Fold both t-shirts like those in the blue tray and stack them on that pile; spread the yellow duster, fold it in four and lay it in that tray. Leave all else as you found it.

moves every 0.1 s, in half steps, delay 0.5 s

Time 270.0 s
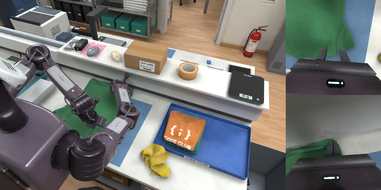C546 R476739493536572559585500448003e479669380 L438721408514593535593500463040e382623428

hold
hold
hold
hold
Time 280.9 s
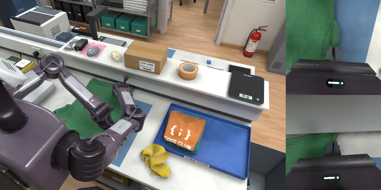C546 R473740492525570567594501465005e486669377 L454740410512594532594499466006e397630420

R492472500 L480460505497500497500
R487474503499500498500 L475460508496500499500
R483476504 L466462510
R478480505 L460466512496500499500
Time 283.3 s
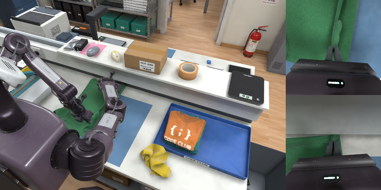C546 R454737499530570564593492465004e465665385 L416737424517597519594490466006e361611430

hold
hold
R501498494 L501500496
R504498493 L503500497
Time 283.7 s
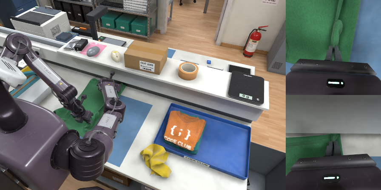C546 R454737499530570564593492465004e464666385 L416738424517597519594490466006e363611430

hold
L501498496
hold
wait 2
R501496496500500500503
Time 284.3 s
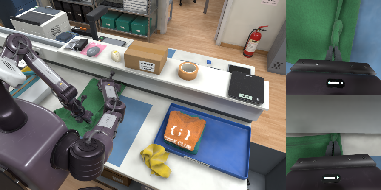C546 R454737499530570564593492465004e465666385 L416738424517597519594490466006e363611430

hold
R499496496500500500507 L500498498498500500505
hold
hold
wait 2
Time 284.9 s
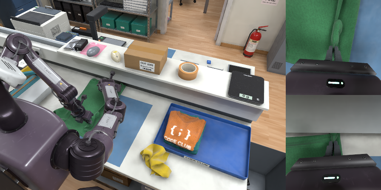C546 R454737499530570564593492465004e465666385 L416738424517597519594490466006e363611430

hold
R501496496500500500507 L501500496502500500507
L501498496
R501496494
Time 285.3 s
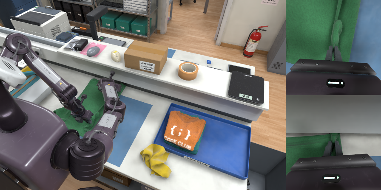C546 R454737499530570564593492465011e464666385 L416738424518597519594489466006e362611430

hold
hold
hold
hold
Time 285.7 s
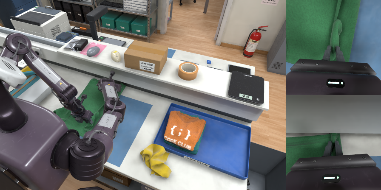C546 R454737499530570564593491465011e464666385 L416738424518597519594490466018e363611430

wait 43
R501496496502500500505 L500498498500500500505
hold
hold
hold
hold
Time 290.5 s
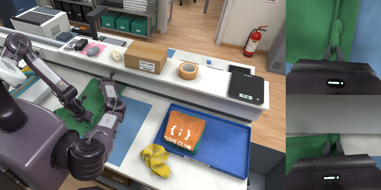C546 R454737499530570564593491465019e465666385 L416738424517597519594490466018e363611430

hold
R501496494500500500503 L500498498500500500503
R501494494 L500496498
R499490496 L500494498
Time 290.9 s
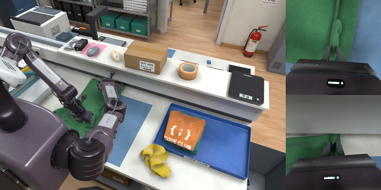C546 R454737499530570565593492465019e465666385 L416738424517597519594490466020e363611430

R495486495 L499490498504500501500
R493482494500500500503 L497484497506500501503
R494478492501500502500 L496480499505500503500
R495474488501500504503 L496478501505500503500
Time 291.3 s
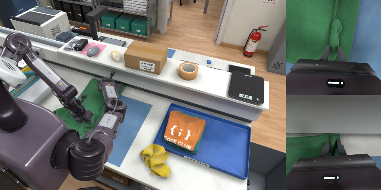C546 R454737499530570565593492465027e465666384 L416738424517597519594490466026e363611430

R501472482501500504500 L497472503508500502500
R507466467500500506504 L496466507512500503503
R513458450498500508500 L495458513514500503500
R518452437498500508503 L497454518514498502500
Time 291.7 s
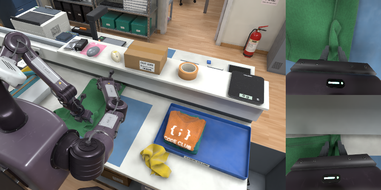C546 R453734499530570565593492465030e466665385 L416735424517596521594491466029e363609429

R520452429498500508500 L497452520514498502500
R521458427496502507500e557508465 L496458524515500500500
R521466427495502505500e543508468 L495464526513500499500
R519472424493500504500e535514468 L496470530513500497500
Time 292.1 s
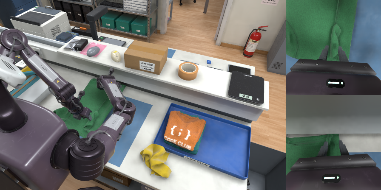C546 R453728493527571565594496465037e475665382 L415729426515595528594496465032e363604427

R519476418491500504500e529518468 L499472535514500495500
R522474413489500503500e524518469 L500470539514500495500
R521476408487500503500e523510473 L502470542514500495500
R521476408489500503500e539462483 L502474542514500495500
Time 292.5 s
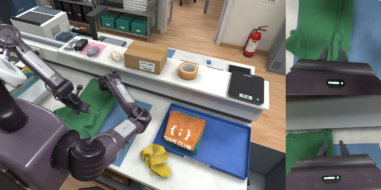C546 R457719480523573564594500465040e491667374 L414720431514592537594499466032e361597424

R519478410489500503500e563406489 L501476544512500495500
R522482413486502505500e564388485 L500478541511500497500e489494495
R521486419486502505500e547408477 L501482537511500497500e497494497
R517490428487500503500e533434475 L502484533509500496500e501494496
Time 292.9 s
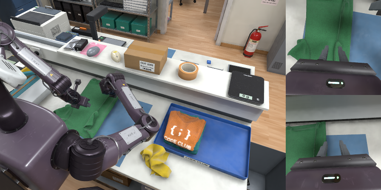C546 R462713463521577560594501465040e499671366 L414714439517588545594500466032e358594422

R513494441489500503500e524454479 L501488527507500498500e506492493
R508496461e514470485 L500492516504500499500e510492494
L500496506502500499500e507498498
R500498494
